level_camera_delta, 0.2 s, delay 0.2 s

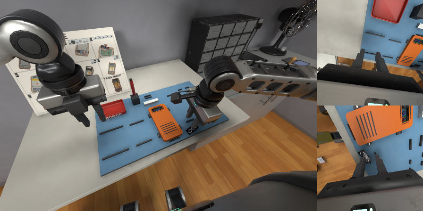R 121 344 245, -6 99 13, -32 -14 94, 30. L -182 266 191, 0 100 0, 91 0 40, 32. Base. Head -15 47. Camera 406, 0 74 68, 100 0 0

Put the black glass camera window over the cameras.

R524512494505464496500 L500500500500500500500 B500500500 E499500
